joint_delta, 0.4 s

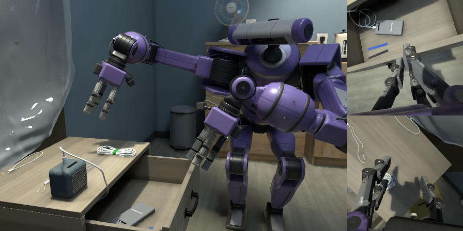R joints 137 138 -85 117 78 -83 66, 515 -610 690, 26 -40 -88, -83 -56 1, 70. L joints 111 30 -50 104 -117 86 -8, 609 -223 572, 13 -47 -87, -98 5 -17, 7. Torso joints 10. Camera 1401 -111 894, -95 -23 -23, -23 97 0

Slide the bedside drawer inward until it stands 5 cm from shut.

R500500500500500499501500 L415548510543498461514501
